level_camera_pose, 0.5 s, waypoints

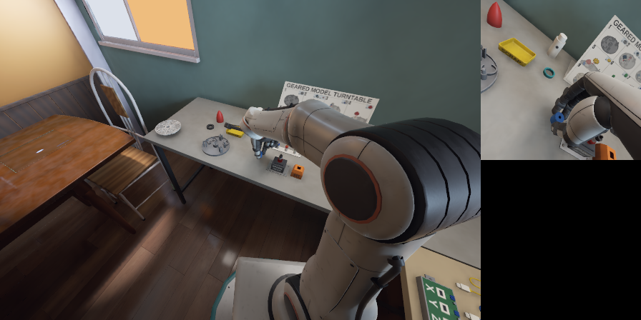R 92 577 584, 1 100 0, 44 0 90, 13, tips 20 49 176, 34 83 178, 8 83 177, -15 61 79, -31 60 72. Camera 635, 0 73 68, 100 0 0
R523644396501600500544500590013t500500500i500500500m500500500r500500500l500500500

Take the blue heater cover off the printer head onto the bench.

R523653396501600500544500590014t500499500i500501500m500501500l501499500
